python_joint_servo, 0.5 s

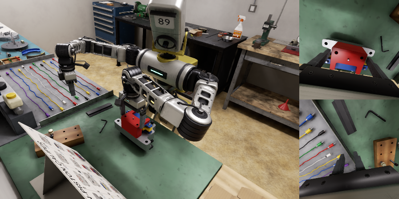R joints 94 66 -79 112 -83 103 -116, 394 -299 148, 0 0 -100, 31 95 0, 28. L joints 94 25 -80 121 100 -99 -84, 312 45 134, -1 1 -100, -1 -100 -1, 110. Torso joints 362. Base. Camera 747 505 664, -63 -54 -56, -67 74 6
right.servo_j([1.638, 1.158, -1.372, 1.947, -1.449, 1.803, -2.025])
right.gripper.move(0.028)
left.servo_j([1.636, 0.433, -1.389, 2.106, 1.737, -1.724, -1.460])
left.gripper.move(0.110)
torso.move(0.362)
base.move(0.000, 0.000, 0.000)

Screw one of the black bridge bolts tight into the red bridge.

right.servo_j([1.641, 0.765, -1.405, 1.560, -1.523, 1.787, -2.026])
left.servo_j([1.765, 0.670, -1.339, 2.141, 1.902, -1.785, -1.628])
